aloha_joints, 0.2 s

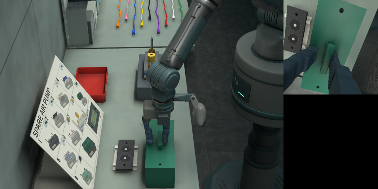R joints -27 47 88 0 45 -44, 586 278 104, 0 0 -100, -94 34 0, 30. Torso joints 264. Camera 965 1348 1146, -22 -77 -60, -95 30 -2
[-0.464, 0.816, 1.531, -0.001, 0.791, -0.763, 0.34, 0.264]

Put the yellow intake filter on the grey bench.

[-0.466, 0.783, 1.538, -0.001, 0.818, -0.755, 0.34, 0.264]
